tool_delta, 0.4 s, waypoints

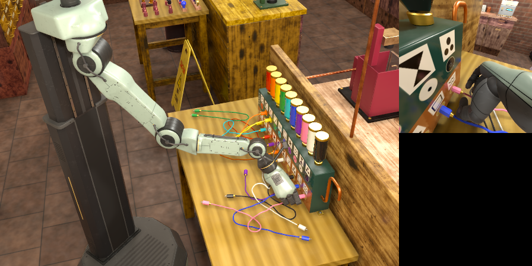R 300 1282 1216, 41 89 22, 28 11 -95, 16, tips 22 31 129, 23 79 130, 8 53 90, -14 48 80. Base. Camera 1331, -4 61 79, 100 6 0

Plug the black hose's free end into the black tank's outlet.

R474486470521493453498t500503499i500500500m500500499r500500500 B500500500
